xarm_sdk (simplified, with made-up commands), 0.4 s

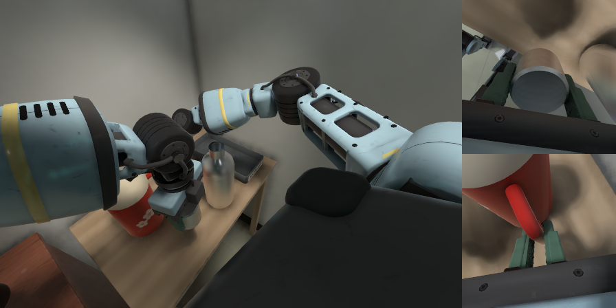R 597 -131 104, 0 66 -75, 100 0 0, 15. L 395 -122 183, -1 0 -100, 48 -88 0, 60. Base. Camera 177 -56 566, 53 -49 -70, -68 -73 0
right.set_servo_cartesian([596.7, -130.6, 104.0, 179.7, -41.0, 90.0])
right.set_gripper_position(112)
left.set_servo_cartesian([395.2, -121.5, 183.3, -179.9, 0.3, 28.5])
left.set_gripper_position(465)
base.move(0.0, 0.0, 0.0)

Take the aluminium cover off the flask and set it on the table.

right.set_servo_cartesian([596.7, -130.5, 104.1, 179.6, -41.0, 90.1])
right.set_gripper_position(0)
left.set_servo_cartesian([395.1, -121.4, 83.6, -179.9, 0.2, 28.5])
left.set_gripper_position(430)
